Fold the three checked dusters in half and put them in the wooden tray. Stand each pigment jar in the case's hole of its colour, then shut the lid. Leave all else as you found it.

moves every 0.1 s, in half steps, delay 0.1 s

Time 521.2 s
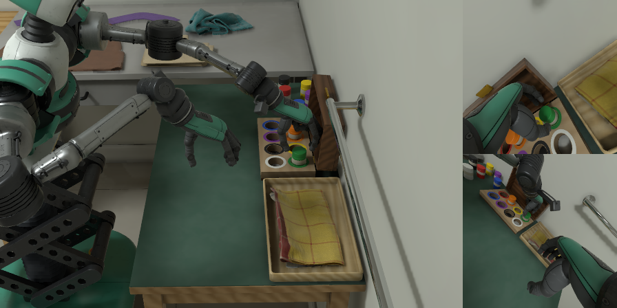C535 R488680510500600500596500527063t515508624i521586625m504586625r487587622l473589609e405651445 L542702553509600500400509498047t515484624i524423625m506422626r490460566l479461559e454657614

L486480504
L479476508t500501500m500499500
L472478516500504500500i500499500
L467482526501506502500i500499500
L462486545501512502500t500501500
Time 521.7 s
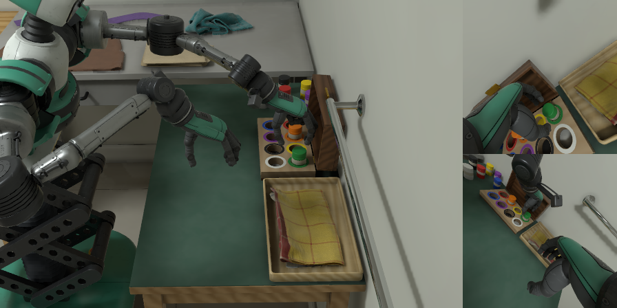C535 R487680510500600500596500527063t515508624i521586625m504586625r487587622l473589609e404651445 L537697555509600500400509500048t515485624i524422625m507421626r490460566l479461559e455656624

L461488560498518501500t500501500i500499500m500499500e495498598
L462492571498520501500
L469492574501522502500t500501500
L475498572501522502500
L481498571499520503500
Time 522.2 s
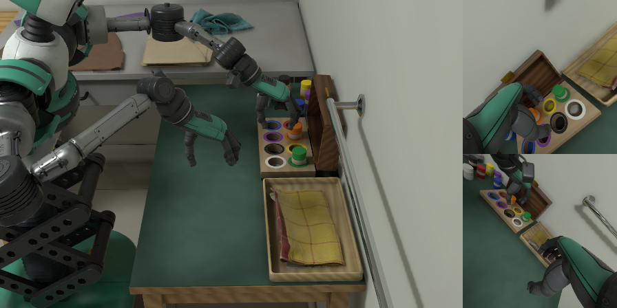C535 R487680510500600500596500527063t515508624i521586625m504586625r487587622l473589609e404651445 L528694569509600499401509514050t515486624i524421625m507421626r490460566l479461559e452656644

L484500572499520503500
L485500574501520502500
L488500574501520502500e466498564
L489500576502520503500e464496561
L492500578500518504500e463498556
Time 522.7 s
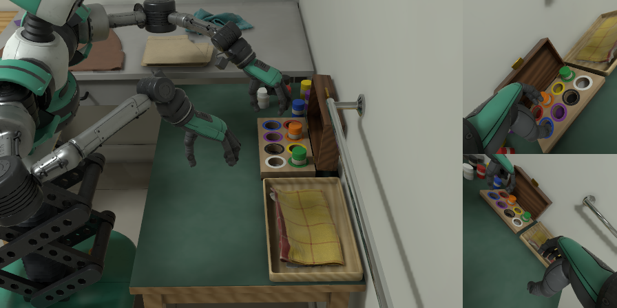C535 R487680510500600500596500527063t515508624i521586625m504586625r487587622l473589609e404651445 L523694590508600498406508533050t515486624i524421625m507420626r490460566l479461559e442658666

L492502578499518503500
L495500579501520502500
L494500577501520502500
L496502576501518502500
L498502575501518502500
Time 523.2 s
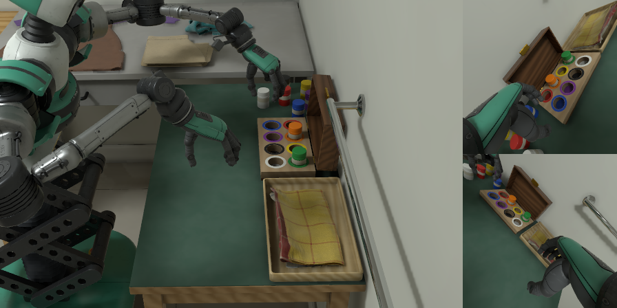C535 R487680510500600500596500527063t515508624i521586625m504586625r487587622l473589609e405651445 L521694611506600497413506549050t515486624i524421625m507420626r490460566l479461559e433659678

L500504572501518502500
L500502567501516502500
L500508560501514502500
L501514553500512500500e484502512
L503520545500510500500e489500509
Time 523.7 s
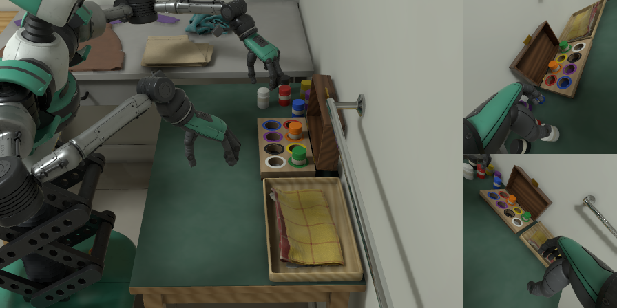C535 R487680510500600500596500527063t515508624i521586625m504586625r487587622l473589609e404651445 L521696628504600497421505561050t515486624i524421625m507420626r490460566l479461559e427660683

L502520536500508500500
L501518522
L501510513500502500500
L500504507500502500500
hold
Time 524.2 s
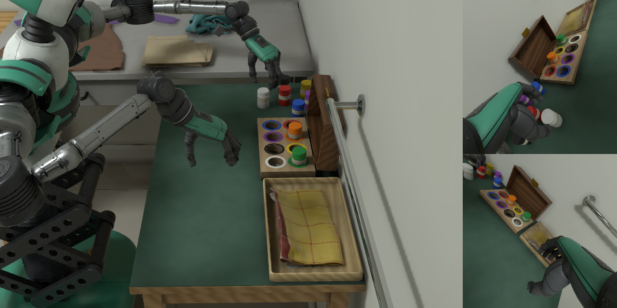C535 R488680510500600500596500527063t515508624i521586625m504586625r487587622l473589609e405651445 L521700635504600497425505565050t515486624i524421625m507420626r490460566l479461559e426661684

hold
hold
L500504500
L500510500
L500518500
L500522500t500499500
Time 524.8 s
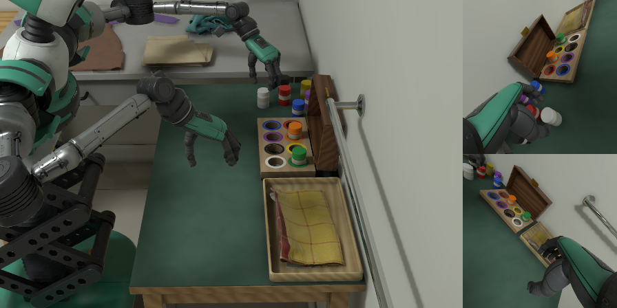C535 R487680510500600500596500527063t515508624i521586625m504586625r487587622l473589609e405651445 L521702635504600497425505566050t515486624i524421625m507420626r490460566l479461559e425662684

L500524500
L500522500
L500518500
L500514500
hold
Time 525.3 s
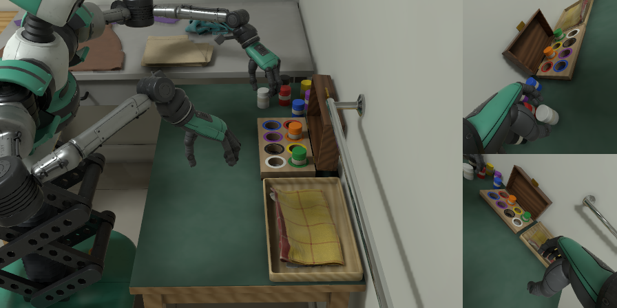C535 R487680510500600500596500527063t515508624i521586625m504586625r487587622l473589609e405651445 L521707635504600497425505566050t515485624i524421625m507420626r490460566l479461559e425663683

L499502498
hold
hold
Lt500497500i500503500m500503500
Lt500495500i500505500m500506500
hold
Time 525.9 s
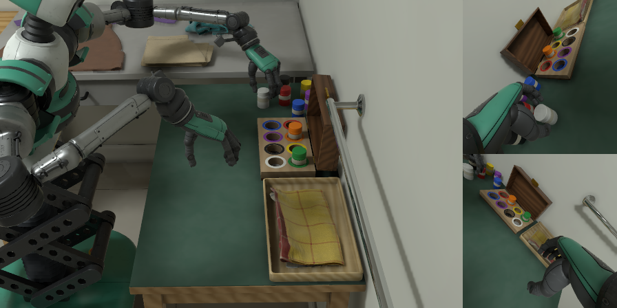C535 R488680510500600500596500527063t515508624i521586625m504586625r487587622l473589609e405651445 L521708635504600497425505566045t515483624i524423625m507423626r490460566l479461559e425664683

Lt500496500i500505500m500506500
Lt500496500i500505500m500506500
Lt500496500i500505500m500506500
Lt500496500i500505500m500506500
Lt500496500i500505500m500506500
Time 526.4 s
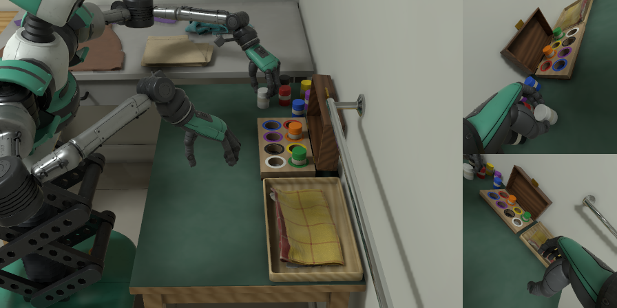C535 R487680510500600500596500527063t515508624i521586625m504586625r487587622l473589609e405651445 L521708635504600497425505566032t515478625i524430625m507431626r490460566l479461559e425664683

Lt500501500i500505500m500501499
Li500502500
Lt500492498i499502499m500505498
Lt501484497i499503499m499508498r500500497l500500498
Li499504499l501500497
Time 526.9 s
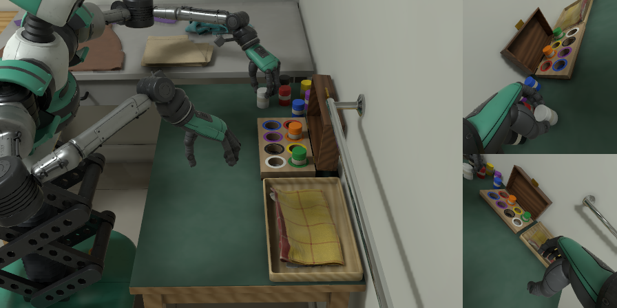C535 R488680510500600500596500527063t515508624i521586625m504586625r487587622l473589609e405651445 L521708635504600497425505566030t515478624i524433625m506433625r490460565l479461559e425664683

Lr500500497
Lr500500497l501499497
Li499506498m500508497r500500497
Ll500500498
L498498501t500486497r500500497l500500498
L498492501l500500498
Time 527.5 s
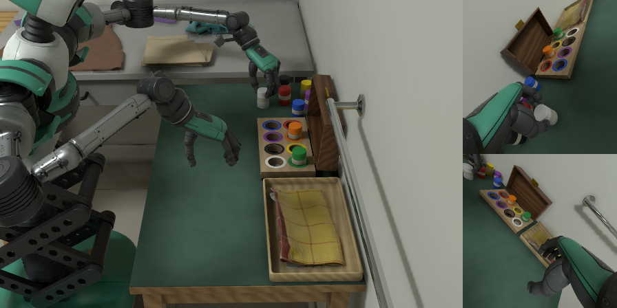C535 R487680510500600500596500527063t515508624i521586625m504586625r487587622l473589609e405651445 L521708635504600497425505566029t515477624i523433625m506433625r490460560l479460555e425664683

L498486501i500505499r500499497l500499498
L499474498l500499498
L498464497
L498462489
L499466478t500483496i499507499m500509497r499499499l500499499
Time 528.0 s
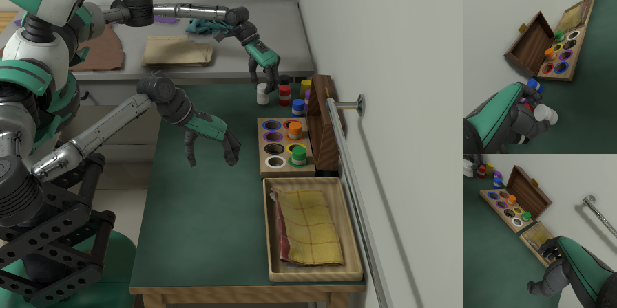C535 R488680510500600500596500527063t515508624i521586625m504586625r487587622l473589609e405651445 L521702635504600497425505566029t515477624i524433625m506433625r490459557l479459552e426662683

L502470455500502500500t500482495i499507498m500510496
L502474436500504500500e527488479
L503480422500506500500r500498499e532490475
L504486419500506500500e533494469
L503494422e534500466
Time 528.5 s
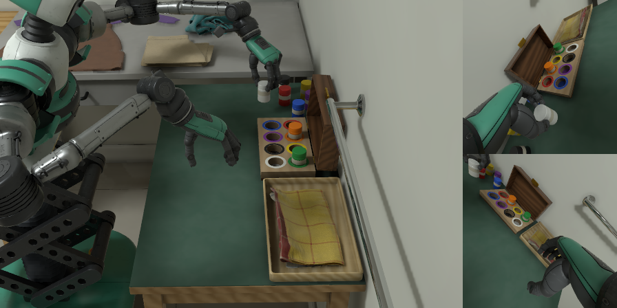C535 R487680510500600500596500527063t515508624i521586625m504586625r487587622l473589609e405651445 L522696620504600496427505568029t515477624i524433625m506433625r490458556l478458551e432660678

L502496425500504500500e530498468
L501500426500504500500
L502496427499504498500
L502496427499504498500
L501498426500504500500
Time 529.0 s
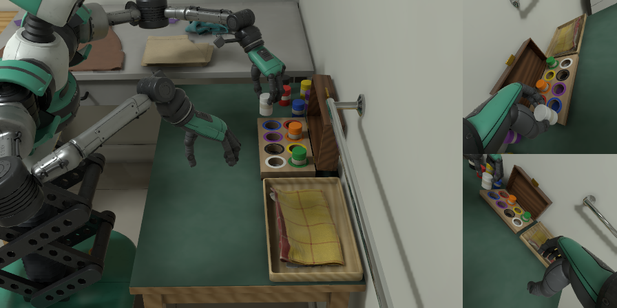C535 R488680510500600500596500527063t515508624i521586625m504586625r487587622l473589609e405651445 L523695601504600496429505570029t515477624i524433625m506433625r490457556l478458551e440660669

L501498426500504500500
L502498425500504500500e528492456
L503498426500504500500
L502496425
L503498426499502498500
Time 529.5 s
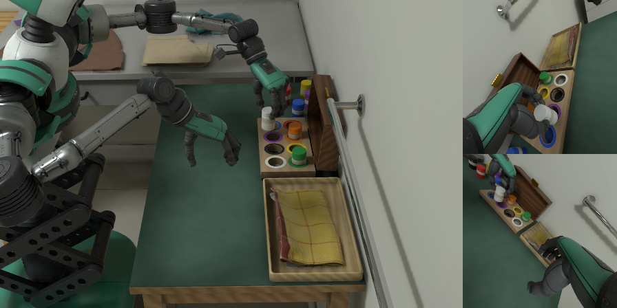C535 R488680510500600500596500527063t515508624i521586625m504586625r487587622l473589609e405651445 L524695581503600496432505573029t515477624i524433625m506433625r490457556l478458551e448659657

L503500426499504498500
L504500428
L507502429500504500500
L507504433
L507508440e512494449
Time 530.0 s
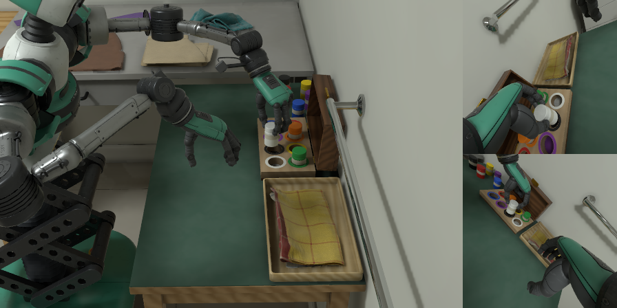C535 R488680510500600500596500527063t515508624i521586625m504586625r487587622l473589609e405651445 L526696562503600496434505575029t515477624i524433625m506433625r490457556l478458551e453659641

L507510457501500497500
L506510471
L502510483
L499510491
L501506497
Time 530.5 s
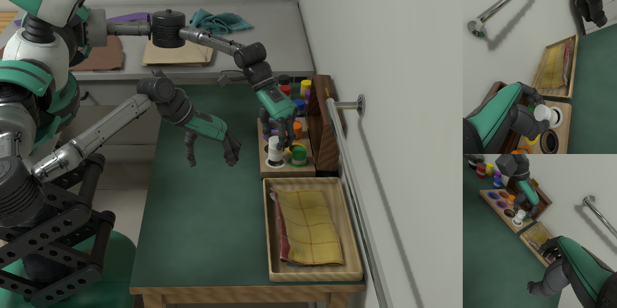C535 R488680510500600500596500527063t515508624i521586625m504586625r487587622l473589609e405651445 L527699553503600496434505575029t515477624i524433625m506433625r490457556l478458551e454659634

hold
hold
hold
L502500499
L503504498
L502508499
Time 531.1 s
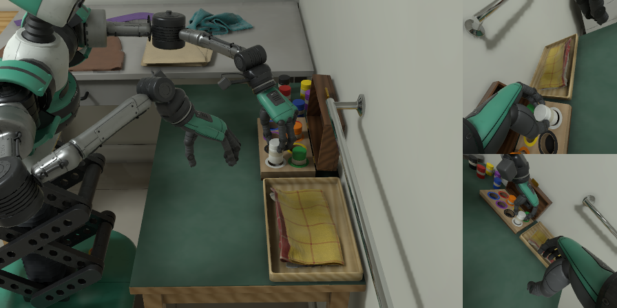C535 R488680510500600500596500527063t515508624i521586625m504586625r487587622l473589609e405651445 L528700552504600496434505575029t515477624i524433625m506433625r490457556l478458551e454659634

L500510500
L498512501
L498512501
L500514500
L500516500
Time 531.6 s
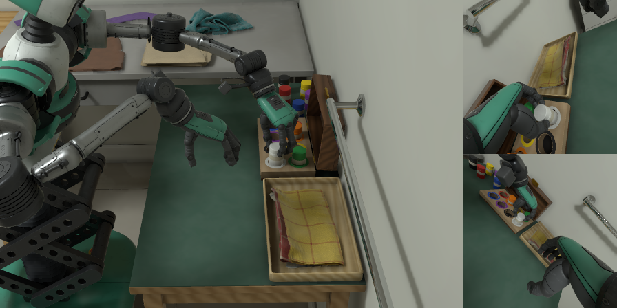C535 R488680510500600500596500527063t515508624i521586625m504586625r487587622l473589609e405651445 L528703552504600496434505575029t515477624i524433625m506433625r490457556l478458551e454661634

L499514498
L500510500
hold
L498502501
hold
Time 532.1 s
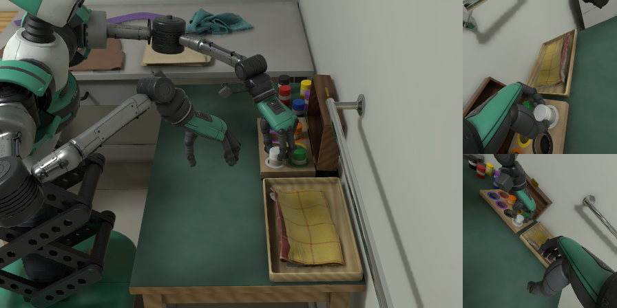C535 R487680510500600500596500527063t515508624i521586625m504586625r487587622l473589609e405651445 L528706552504600496434505575029t515477624i524433625m506433625r490457556l478458551e454662634

hold
Lt500487497i499505499m500508497
Lt500496499i500502500m500503499
Lt500501500i500499500m500499500
Lt500501500i500499500m500499500
hold
Li500499500
Lt500503500i500496500m500497500
L500500500t500504500m500496500
Lm500496500
Lt500501500m500497500r500501504l500501503
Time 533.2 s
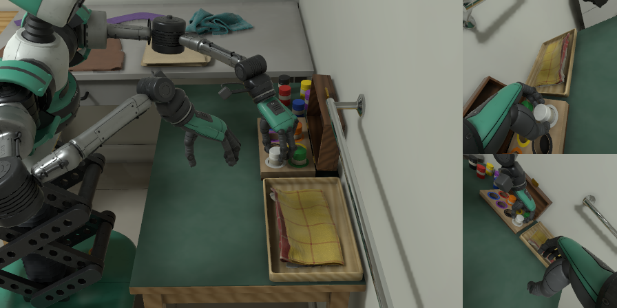C535 R488680510500600500596500527063t515508624i521586625m504586625r487587622l473589609e405651445 L528706552504600496434505575039t515482624i524428625m506428625r490457556l478458551e454662634

Lt500501500i500497500m500496500
Lt500501500i500496500m500496500r500502507l501502506
Li500496500
Lr500500504l500500503
Lr500500502l500500502
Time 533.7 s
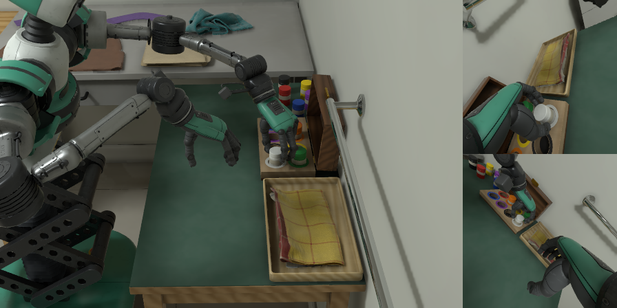C535 R488680510500600500596500527063t515508624i521586625m504586625r487587622l473589609e405651445 L528706552504600496434505575044t515483624i524424625m506423625r490459563l479461557e454662634

Lr500500502l500500502
hold
L500494500
L500486500t500501500i500499500r500501501
L500478500
L498474501
L498482501
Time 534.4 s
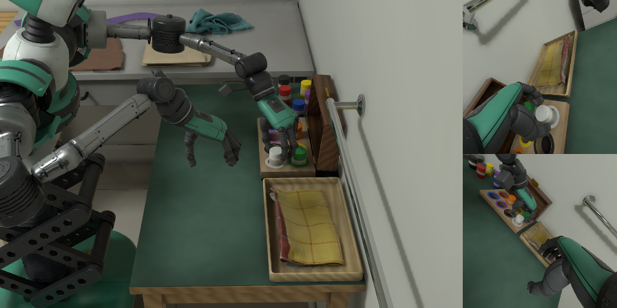C535 R488680510500600500596500527063t515508624i521586625m504586625r487587622l473589609e405651445 L528703552504600496434505575046t515484624i524423625m506423625r490460566l478461559e454661634

hold
hold
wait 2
L498494501
L498486504m500499500
L498478508
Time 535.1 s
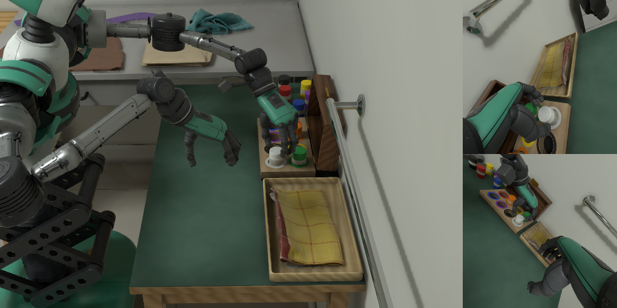C535 R488680510500600500596500527063t515508624i521586625m504586625r487587622l473589609e405651445 L528701552504600496434505575046t515484624i524423625m506423625r490460566l478461559e454660634

L497476515t500501500i500499500
L497478527500498500500
L496482537500494500500m500499500e493488536
L495484551498488501500e490488550
L496486565498484501500t500501500m500499500e485492557
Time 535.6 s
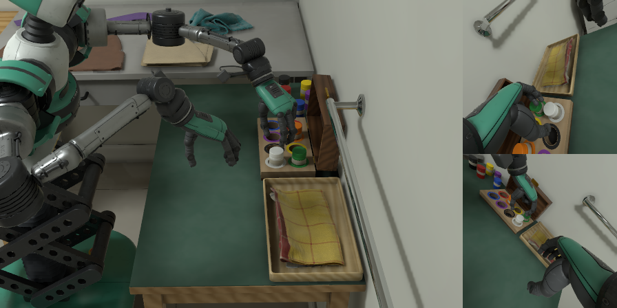C535 R488680510500600500596500527063t515508624i521586625m504586625r487587622l473589609e405651445 L527696559504600496432506573048t515484624i524422625m506422625r490460566l478461559e453657642

L499492577500480500500e481496562
L502492582499476498500i500499500m500499500e479496563
L504496583499474498500e477498560
L505498580500476500500e477498553
L508498577500478500500e478496545
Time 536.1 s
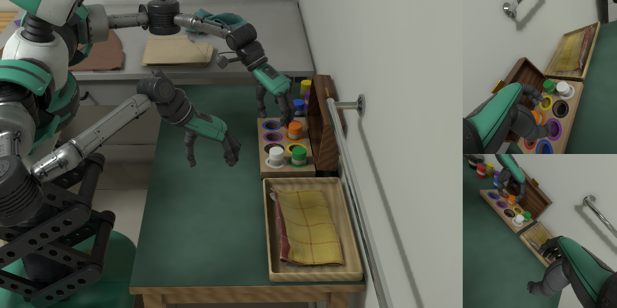C535 R488680510500600500596500527063t515508624i521586625m504586625r487587622l473589609e404651445 L527694579506600496419507558049t515485624i524421625m506421625r490460566l478461559e447657658

L509498576500478500500
L511498575500480500500
L511500575500480500500
L513502574500478500500
L513502574499478498500
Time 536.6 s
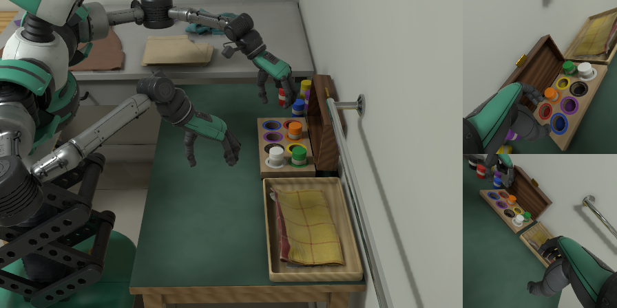C535 R487680510500600500596500527063t515508624i521586625m504586625r487587622l473589609e404651445 L529694599507600497409508541049t515485624i524421625m506421625r490460566l478461559e441657668

L513502574499480498500
L513502574502480499500e480494525
L514502573502480499500e483492522
L513502571500480500500e485496518
L514504568500480500500e485500518
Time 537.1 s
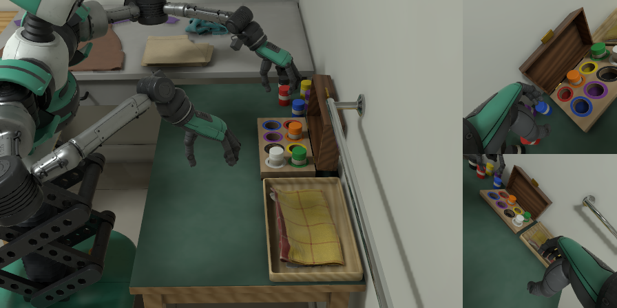C535 R487680510500600500596500527063t515508624i521586625m504586625r487587622l473589609e404651445 L533695618509600498403509523049t515485624i524421625m506421625r490460566l478461559e436656674

L513504566500482500500
L514510559500484500500
L514514552500486500500
L510520541500490500500
L510518533502492499500
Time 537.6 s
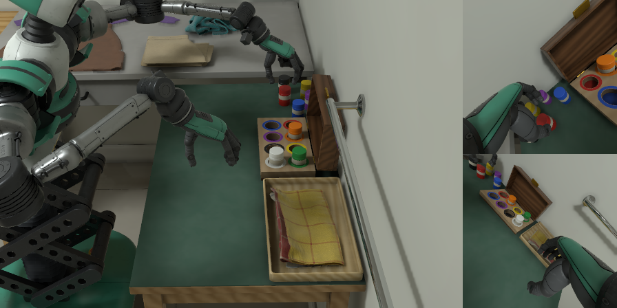C535 R488680510500600500596500527063t515508624i521586625m504586625r487587622l473589609e405651445 L536697634508600499401508509049t515485624i524421625m506421625r490460566l478461559e434658677

L507514524
L504508514500496500500
L501504506
L501500502
hold
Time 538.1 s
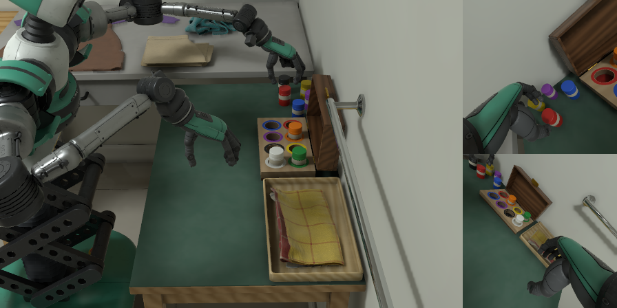C535 R487680510500600500596500527063t515508624i521586625m504586625r487587622l473589609e405651445 L538700639509600499400509505049t515485624i524421625m506421625r490460566l478461559e433658677

hold
L499504498
L499510498
L499518498
L500520500
L500524500
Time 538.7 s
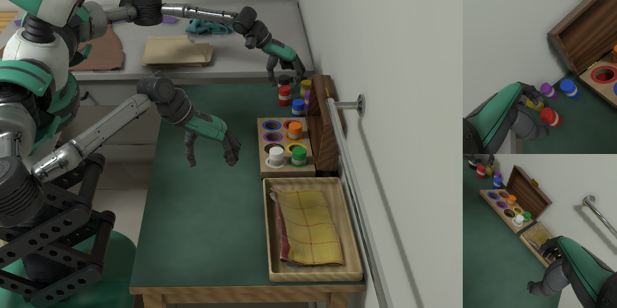C535 R487680510500600500596500527063t515508624i521586625m504586625r487587622l473589609e405651445 L537703638508600499400508505049t515485624i524421625m506421625r490460566l478461559e433660677

L500524500
L500520500
L500512500
L499506498
hold
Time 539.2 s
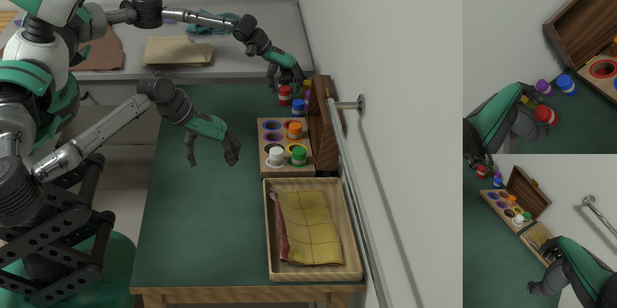C535 R488680510500600500596500527063t515508624i521586625m504586625r487587622l473589609e405651445 L538708638509600500400509505049t515485624i524421625m506421625r490460566l478461559e433661677

hold
L498500501
Lt500497500i500503500m500503500
Lt500495500i500505500m500505500
Lm500505500
Lt500496500i500505500m500505500
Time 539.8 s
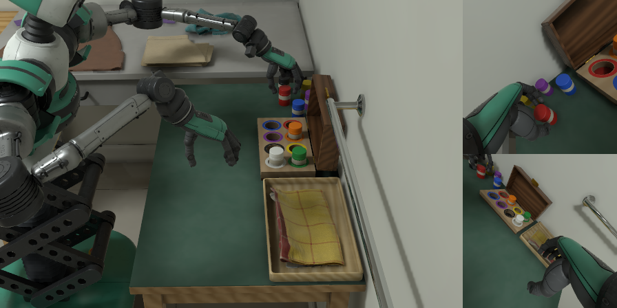C535 R487680510500600500596500527063t515508624i521586625m504586625r487587622l473589609e405651445 L537708638509600499400509505042t515482624i524425625m506425625r490460566l478461559e433661677

Lt500496500i500504500m500505500
Li500504500m500505500
Lt500496500i500504500m500505500
Lt500496500i500504500m500505500
Lt500501500i500504500m500501500
